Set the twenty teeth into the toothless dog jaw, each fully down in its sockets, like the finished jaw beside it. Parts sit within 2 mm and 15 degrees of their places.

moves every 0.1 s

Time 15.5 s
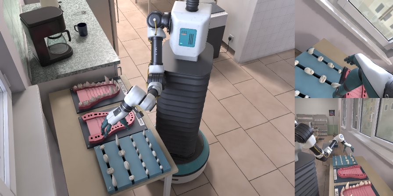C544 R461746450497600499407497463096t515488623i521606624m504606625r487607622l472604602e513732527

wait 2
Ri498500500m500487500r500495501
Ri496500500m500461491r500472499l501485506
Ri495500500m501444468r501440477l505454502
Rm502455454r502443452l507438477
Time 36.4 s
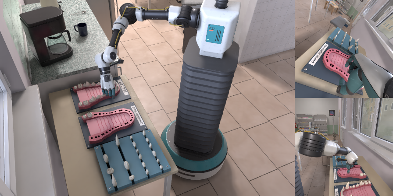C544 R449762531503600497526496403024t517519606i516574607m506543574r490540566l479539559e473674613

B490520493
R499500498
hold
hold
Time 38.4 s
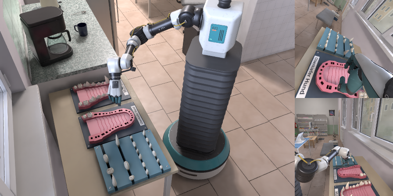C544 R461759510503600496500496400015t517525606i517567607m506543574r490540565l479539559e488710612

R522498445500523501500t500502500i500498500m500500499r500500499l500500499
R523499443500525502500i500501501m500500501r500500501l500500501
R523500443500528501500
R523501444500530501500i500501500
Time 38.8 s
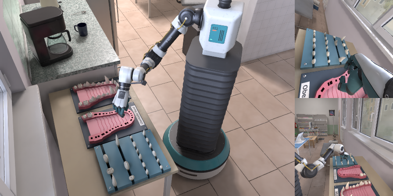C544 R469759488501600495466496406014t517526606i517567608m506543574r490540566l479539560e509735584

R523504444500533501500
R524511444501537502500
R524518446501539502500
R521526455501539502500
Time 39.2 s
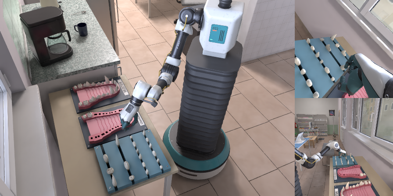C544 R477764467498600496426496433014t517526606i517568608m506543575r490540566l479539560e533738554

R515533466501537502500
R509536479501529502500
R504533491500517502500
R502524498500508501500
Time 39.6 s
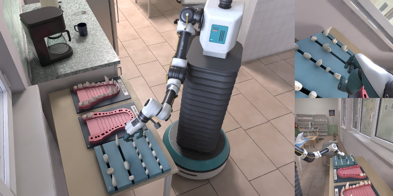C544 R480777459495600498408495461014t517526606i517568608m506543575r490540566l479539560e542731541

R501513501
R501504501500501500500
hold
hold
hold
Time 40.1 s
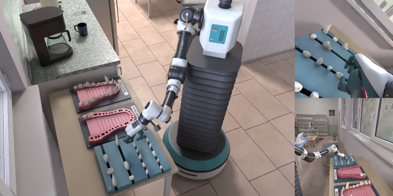C544 R480779459496600499407495463014t517526606i517568608m506543575r490540566l479539560e542731540

hold
R501507501t501501500
R501516501t500503499i500497499m500500498r500500498l500500499
R501519502t500503500i500497500m500500499r500500499l501500500
R500513501i500498500l500500499
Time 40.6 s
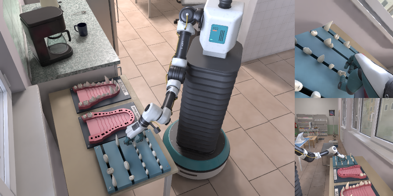C544 R480784459496600499407495463011t517529606i517566607m506543573r490540565l479539559e542731540

R500506501t500503501i500496501m500500501r500500501l500500501
R501502501i501495500
R501500501t501503500i501495500
Rt501503500i501495500
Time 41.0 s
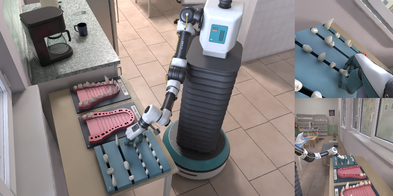C544 R480787459496600499407495463006t517531607i518561608m506543574r490540566l479539560e542731541

R501499500t501500500i500495500
Rt500497500i500495500l500500499
Rt500500499i500499499r500500499
Rt500504498i500498498m500500497r500500497l501500497
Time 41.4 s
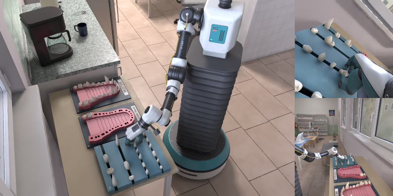C544 R480787459495600498407495463005t518530606i518557608m506543574r490540566l478539559e542731540

Ri500499498
Rt500504499i500497499m500500497r500500497l501500497
R501495501m500500497r500500497
R501491501i501496498m500500497r500500497l500500498
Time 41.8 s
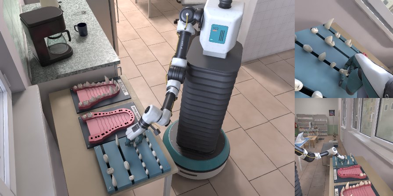C544 R480787459496600499407495463003t518533606i518558608m506543570r490540562l479539556e542731540

R500480501m500500497r500500497l500500498
R498471504499498500500
R486470517499489500500m500501498r500501498l500501498
R474478533500478500500
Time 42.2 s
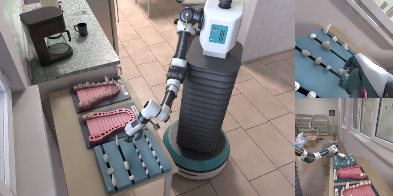C544 R478778461496600497409495458003t518533607i519558608m506544567r491540559l479540554e541733544

R464488545501470501500
R461493549500466501500m500500499r499502499
R461497549500465500500
R461497548500465500500
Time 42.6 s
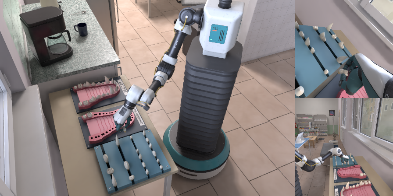C544 R464775479496600496434495425003t518533607i519558608m506544566r490542558l479540553e525740565

R462498547500466500500
R463499546500467500500
R464499545500468500500
R464498543500470499500
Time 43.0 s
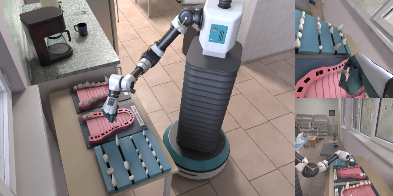C544 R449775497498600495474495404003t518533607i519558608m506544566r490542558l479540553e504731586

R466499541500472499500
R468500538500474499500
R477504529499481500500
R486507519499490500500
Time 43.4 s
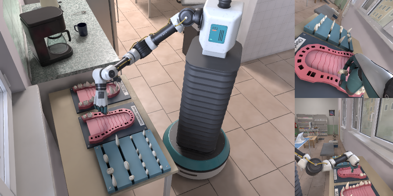C544 R437776511500600495507495400003t518533607i519558608m506544566r490542558l479540553e493719589

R494507511500496500500
R497503506
hold
hold
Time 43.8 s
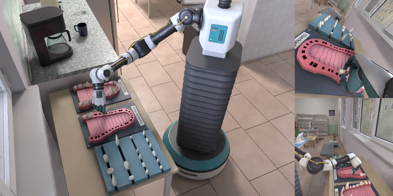C544 R435779514501600495511495401003t518533607i519558608m506544566r490542558l479540553e492718588

hold
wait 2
R502499501
R502500501501500500500
R502501501502500500500
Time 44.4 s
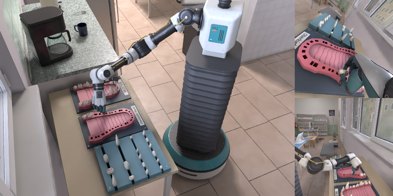C544 R435779514501600495510495401003t518533607i519558608m506544566r490542558l479540553e492718588

R502502500
R502504500
R502505501
R502504501
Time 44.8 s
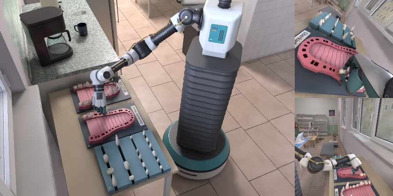C544 R435781514501600497510496401003t518533607i519558608m506544566r490542558l479540553e493719586

R502504501
R502504500
R501504500
R501504500
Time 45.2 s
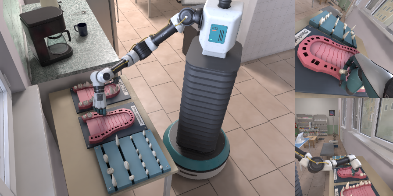C544 R435784514501600496510496401003t518533607i519558608m506544566r490542558l479540553e493719585

R502504501
hold
R502500501
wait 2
R501498500t500502499i500497499
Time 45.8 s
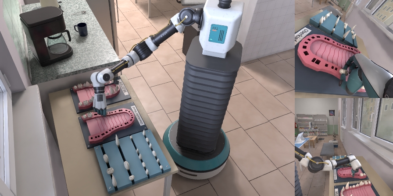C544 R435785514501600496510496401003t518533606i519558608m506544566r490542558l479540553e493720584

Rt500501500i500499500
R502497500t500499500i500501500
R502496500t500497500i500503500
R502494501t500495500i500504500
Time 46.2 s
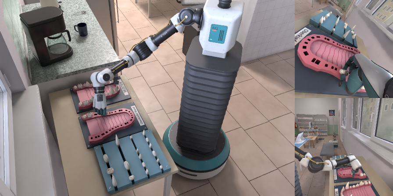C544 R435785514501600497510496401005t518532607i518560608m506544566r490542558l479540553e493720584

R502490501
R503479500500502501500t500499500i500503500m500500503r500499502l500500502
R506469497500504501500t500499500i499504500m500500506r500499505l501498503
R517468489500511502500m500500506r500500504l501498503
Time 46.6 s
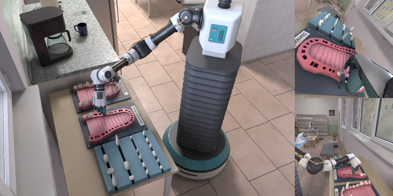C544 R436778514500600497508497400011t518528607i518564608m506544569r490541560l479540555e492719589

R531476479500518502500m500500505r500500503l501499503
R543486471499523503500r500500502l500500502
R548492466499526503500r500500502
R549496464500527503500m500500501r500500502l500500502
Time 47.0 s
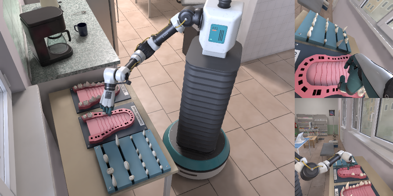C544 R449772504495600497481496402013t518527607i517567608m506544573r490541564l479539558e500728595

R548498464501528504500
R548498464501529504500r500499501
R550498463501530504500r500499501
R552499461502531504500
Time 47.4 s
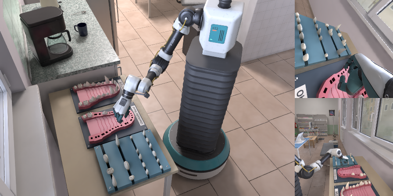C544 R467772490491600501446495416013t518527607i517567608m506544574r490540565l479538559e524743577

R553499459503531504500
R555500458504532504500
R556502458505532503500
R550507463504528503500
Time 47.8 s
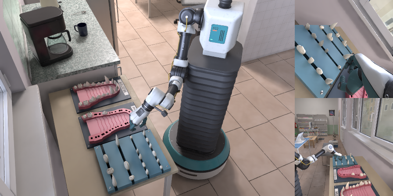C544 R488773474489599510416496446013t518527607i517567608m506544574r490540566l479539559e550741552

R535513474502519503500
R518517487501510502500
R507513496
R503505499500501500500
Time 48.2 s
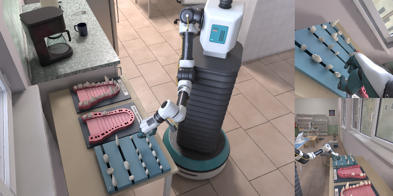C544 R497778466488598514408495462013t518527607i517567608m506544574r490540566l479539559e556735543

R502500500
hold
hold
hold
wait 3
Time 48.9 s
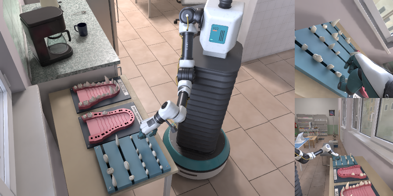C544 R498779466488598514408495462013t518527607i517567608m506544574r490540566l479539559e556735543

R500508501t500501499i500498499
R500516502t500504499i501496498m500500498r500500499l500501499
R500519502t500501499i500498499m500499500r500500501l500501500
R501513501t500503499i500498499m500500499r500500498l500501499
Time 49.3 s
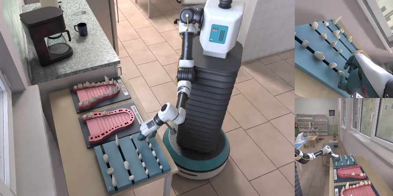C544 R497784466488598515408495462009t518530606i518564607m506543573r490540566l478539559e555735544

R501507500t500503501i500496501m500500501r500500501l500500501
hold
R501500500t500503501i500496501r500500501
Rt500498500i501495500
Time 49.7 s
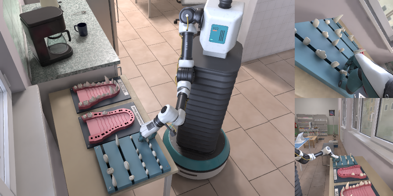C544 R497786466488598514408495462005t518532607i518560608m506543574r490540566l478539560e555735544

Ri501495500
Ri501495500
Ri500495500
Rt500502499i500499499
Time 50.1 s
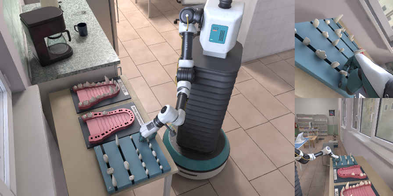C544 R497786466488598514408495462004t518530606i519555608m506543574r490540566l478539560e555735543

R502499501t500505499i500498498m500500498r500500498l501500498
Rm500500497r500500497
R502496501i500496498m500500497r500500497l501500497
R501491501i501496498m500500497r500500497
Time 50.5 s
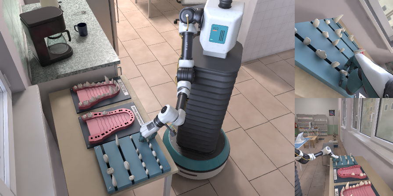C544 R497786466488598514408495462002t518533607i518556608m507544571r490540564l479539557e555735544

R500479501m500500497r500500497l500500498
R497468504500497500500m500500497r500500497l500500498
R486466514500487500500
R472472528500475500500m500500497r500501498l500501498
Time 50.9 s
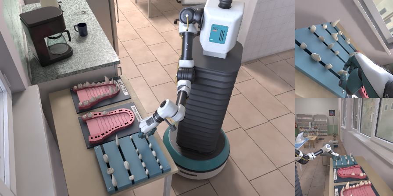C544 R495777468488598513410495456002t518533607i519556608m507544568r490540560l479539555e555737546

R459482540500467500500
R452490545500462500500
R451496545500461501500m500501500r500501499l500501499
R453497543500462501500
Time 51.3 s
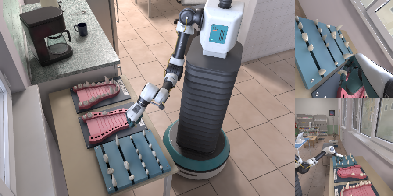C544 R478773484483598507440495420002t518533607i519556608m507544565r490541559l478541553e538745567

R457498541500464500500
R459498539500466500500
R461498538500467499500
R461499537500469499500
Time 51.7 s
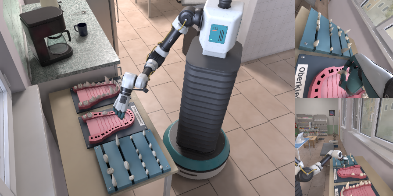C544 R461773499481598498483495402002t518533607i519556608m507545566r490542558l478541553e511737593

R462500536500470499500
R462503535500471500500
R468506529500476500500
R478512520499485499500
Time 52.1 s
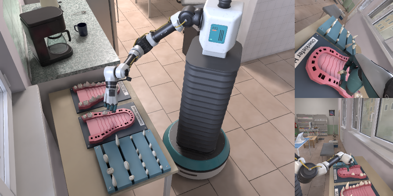C544 R447774512483598492521496402002t518533607i519556608m507545566r490542558l478541553e494720604

R489514511499492499500
R495510506
R499503502
hold
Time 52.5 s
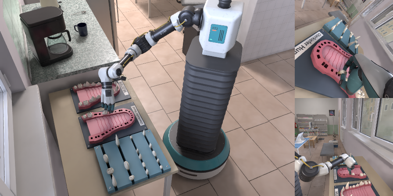C544 R443778515485598490527494404002t518533607i519556608m507545566r490542558l478541553e493719603

hold
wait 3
R502499500501500500500
R502500500502501499500
R502502499
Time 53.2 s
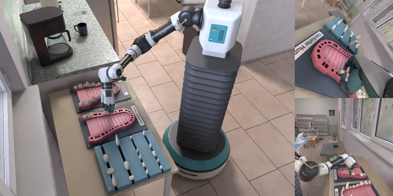C544 R444779515485599492527496404002t518533607i519556608m507545566r490542558l478541553e493720602

R501503499
R502504500
R501504500
R501505501
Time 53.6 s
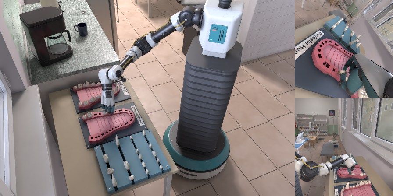C544 R444781515486599492526496404002t518533607i519556608m507545566r490542558l478541553e494721601

R501505500
R501505500
R501504500
R501504500
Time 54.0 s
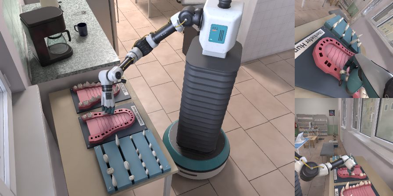C544 R444784515486599492526496404002t518533607i519556608m507545566r490542558l478541553e495722599

R502504500
R502503500
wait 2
R501499500t500501499i500497499
Rt500500499i500499500
R501498500t500498500i500502500
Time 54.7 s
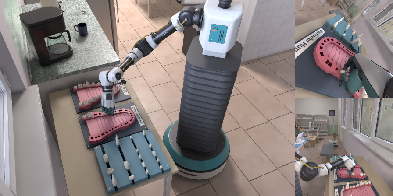C544 R444785515486599492527496404002t518533606i519556608m507545566r490542558l478541553e496723599

R501497500t500496501i500504500
R501495500t500495500i500505500
R502491500500501500500t500497500i500505500
R503481498500503500500t500501500i499504500m500499504r500500502l500500502
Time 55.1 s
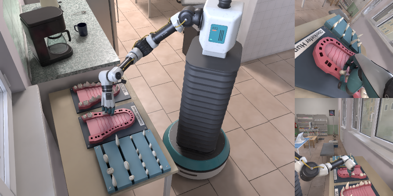C544 R444784515486599492526496404010t518528607i519562608m507545566r490542558l478541553e495722599

R506472495500506500500t500499500i499505500m500500506l500500503
R513474484500515498500m500500506r500497504l501498505
R521484474500525497500m500500504r500498504
R528493463500534496500l500500502
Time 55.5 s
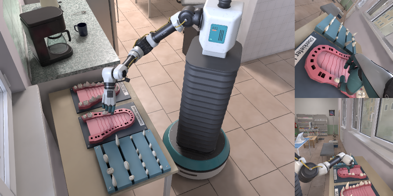C544 R447776510487599495508496400013t518527607i518566608m507544573r490539563l479539558e497724601

R530495458499538496500m500500502r500500502l500500502
R532497455498541496500r500500502
R533498455498542496500
R533499455498543496500r500501501
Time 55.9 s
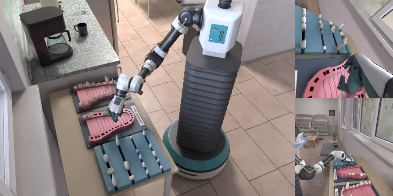C544 R459775494491600499457495410013t518527607i518567608m507544574r490539565l479539559e515739584

R534499454497543496500
R534500454497543497500
R533501456497541498500
R526506467498530499500
